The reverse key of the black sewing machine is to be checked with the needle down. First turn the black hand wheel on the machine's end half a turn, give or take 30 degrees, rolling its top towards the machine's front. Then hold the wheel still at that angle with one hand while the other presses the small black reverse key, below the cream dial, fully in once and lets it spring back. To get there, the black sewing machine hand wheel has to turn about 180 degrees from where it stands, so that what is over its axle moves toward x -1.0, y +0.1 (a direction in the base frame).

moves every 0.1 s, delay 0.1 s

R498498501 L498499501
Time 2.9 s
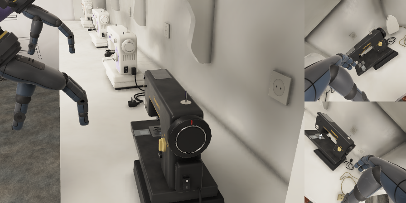C523 R459555359500600500596500528083t517489604i526592607m507592607e412550292 L434545444499600500404499473082t517511604i526408607m507408607e393511512

Lt509494502i500497499m500497499
Lt536472499i500489497m500489497
R499499501 Lt551446486i500473488m500473488
Lt541426469i500472486m500472486
Lt505423459i500477485m500477485
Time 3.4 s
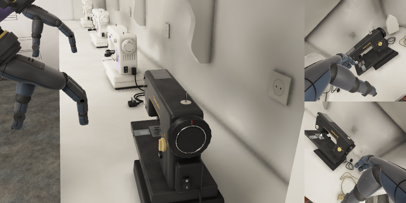C523 R458554359500600500596500528083t517489604i526592607m507592607e413550292 L434545444499600500404499473077t548490605i526397604m507397604e393511512

Lt484446469i500488490m500488490
Li500492493m500492493
Lt491492495i500495495m500495495
Lt495497498i500496496m500496496
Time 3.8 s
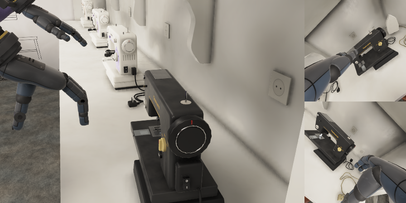C523 R459555359500600500596500528083t517489604i526592607m507592607e413550292 L434545444499600500404499473026t556415565i526374589m507374589e393511512

Rt500498499i500502499m500502499
Rt500492497i500508496m500508496
Rt499486492i500515491m500515491 Lt499499500i500499499m500499499
Rt499484489i500515490m500516489
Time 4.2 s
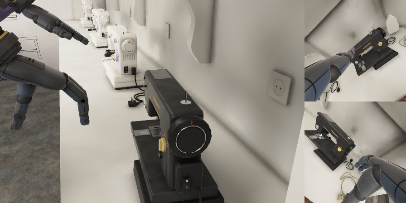C523 R459555359500600500596500528083t517487603i526594606m507594606e413550292 L434545444499600500404499473026t552412563i526370585m507370585e393511512

Rt500486489i500514489m500511492 Li500499499m500499499
Rm500508493
Rm500505496
Rt500499498
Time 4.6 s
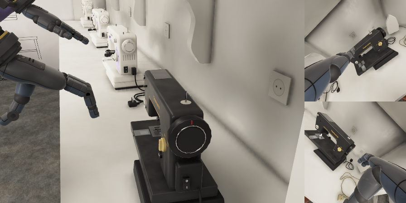C523 R459555359500600500596500528083t516470592i526610594m507610594e413550292 L434545444499600500404499473027t552412563i526370584m507370584e393511512

Rm500501499
R499501500t500500499e502504501 L499501501e504507500
R499507501e505512502 L500507501e510519501
R500514501e508521503 L500515501e514530501
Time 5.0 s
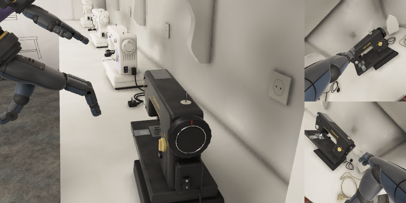C523 R459555359500600500596500528083t517469590i526613592m507613592e413552292 L434546444499600500404499473027t552412563i526369584m507369584e394514512

R500521501e508527503 L500521501e516537501
R500525501e507529502 L500526501e517539500
R499526501e505528500 L499527501500500500500e517539500
R498524501500500500500e505526500 L498524501e515535500
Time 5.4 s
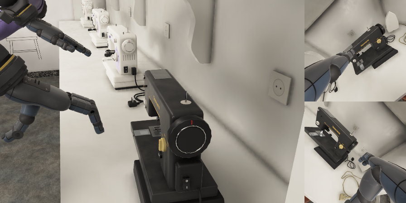C523 R459566359500600500596500528083t517469590i526613592m507613592e415564292 L435557445499600500404499473027t552412563i526369584m507369584e402531512

R498521501e506525501 L498522501e513532500
R498520500e506524501 L498521500e513530499
R498521500e506524501 L498521500e513530499
R498521500e506524501 L498521501e514531499
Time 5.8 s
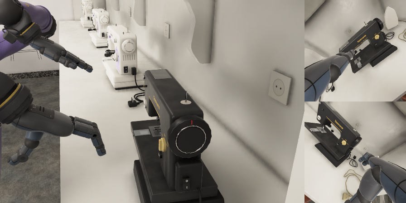C523 R459575359500600500596500528083t517469590i526613592m507613592e416572292 L434566444499600500404499473027t552412563i526369584m507369584e406541512

R498519501e506524501 L498519501e513529498
R497514500e507521502 L497514500e510521499
R496507500e509518503 L496507500e506511500
Re507510503 L497501500
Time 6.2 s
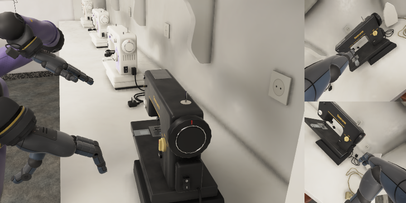C523 R459584359500600500596500528083t517469590i526613592m507613592e418582292 L434575444499600500404499473027t552412563i526369584m507369584e411552511

R498498501
hold
hold
hold
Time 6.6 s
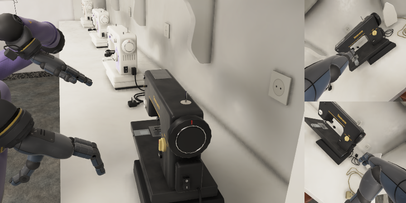C523 R458584359500600500596500528083t517469590i526613592m507613592e419584293 L433575444499600500404499473027t552412563i526369584m507369584e411552511

R504499501503502502500
R509499502507504504500 L498499501
R516499503510505507500
R521499504513506509500
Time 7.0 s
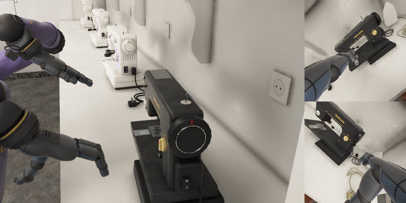C523 R461584360495600507597503524083t517469590i526613592m507613592e421585293 L434575444499600500404499473027t552412563i526369584m507369584e411552511

R525499505514507510500
R527499505514507510500
R528499505514508510500
R528499506514508510500
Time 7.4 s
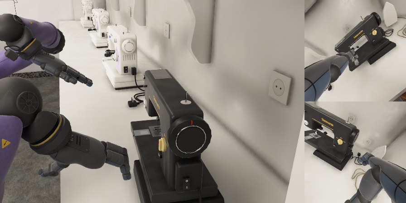C523 R473584362482594529598514516083t517469590i526613592m507613592e426589298 L434575444499600500404499473027t552412563i526369584m507369584e411552511

R528499506514507509500
R528499506514507509500
R527499507514507510500
R527499508514508510500
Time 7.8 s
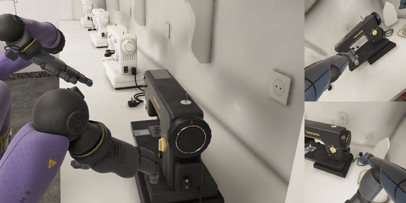C523 R486584365472582551596526510083t517469590i526613592m507613592e433593304 L434575444499600500404499473027t552412563i526369584m507369584e411552511

R527500508514508510500
R526500508514507509500
R526500508514507509500
R526499509514508510500
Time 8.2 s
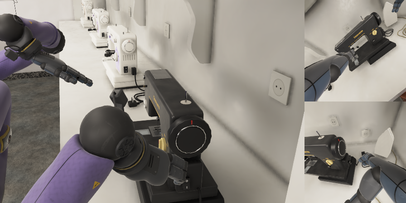C523 R498584369468564570592539507083t517469590i526613592m507613592e438596311 L434575444499600500404499473027t552412563i526369584m507369584e411552511

R526499510513508510500
R525500512513507509500
R524500513514507509500
R523500513514508510500
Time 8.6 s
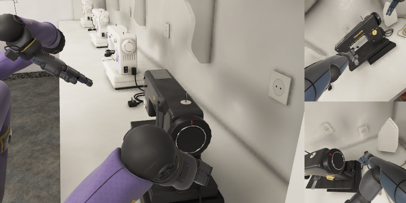C523 R510584374468543585585552506083t517469590i526613592m507613592e444597319 L434575444499600500404499473027t552412563i526369584m507369584e411552511

R521500514514508510500
R519500515514507510500
R515501514514507510500
R510500512514508509500
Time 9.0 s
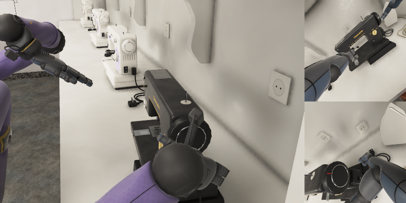C523 R519584379472521594578562509083t517469590i526613592m507613592e447599324 L434575444499600500404499473027t552412563i526369584m507369584e411552511

R506500510512507508500
R504499508508505506500
R501499504504502503500
hold
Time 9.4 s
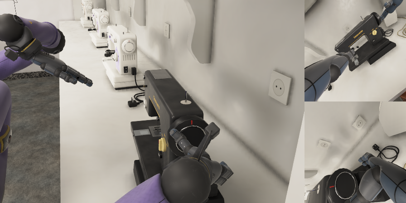C523 R523584383480502598571569513083t517469590i526613592m507613592e447603327 L434575444499600500404499473027t552412563i526369584m507369584e411552511

hold
hold
R498498501
R497497502
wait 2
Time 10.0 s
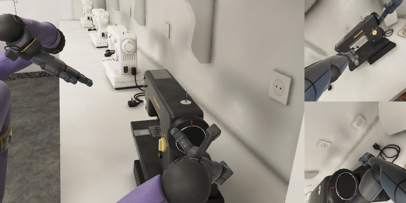C523 R523584384480500598571569514083t517469590i526613592m507613592e447603327 L434575444499600500404499473027t552412563i526369584m507369584e411552511

R497498507500501500500t500501501i500498502m500498502
R495498513501501500500t500502502i500498501m500499501
R495498517t500507505i500494503m500497501
R495498516t500504504i500495504m500495504
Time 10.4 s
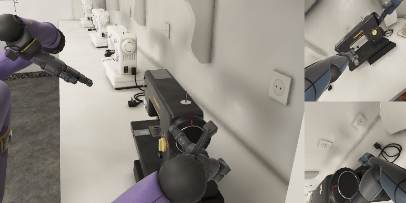C523 R522583387481500598571569514083t517470591i526612593m507612593e447604328 L434575444499600500404499473027t552412563i526369584m507369584e411552511

R496498514
R496498511t500503504i500492507m500492507
R496498509t500507506i500489508m500489508
R497499506t500508505i500488508m500488508
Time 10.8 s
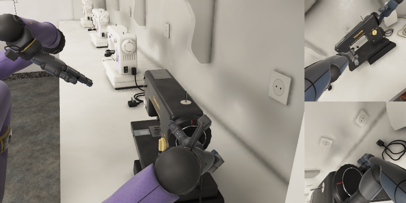C523 R521583392481500598571569514083t517475595i526606598m507606598e447605330 L434575444499600500404499473027t552412563i526369584m507369584e411552511

R498499503t500508504i500488506m500488506
Rt500506503i500495503m500495503
Rt500505503i500499500m500500499
Rt500504502i500499500m500499500
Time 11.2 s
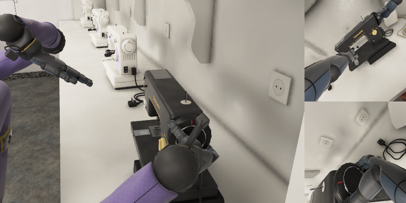C523 R521584394481500598571570514083t517484601i526594605m507594605e447606330 L434576444499600500404499473027t552412563i526369584m507369584e411552511

R498497501t500503500i500491502m500494501
Rt501511502i500482503m500489502
Rt501518504i500477503m500487503
Ri500479502
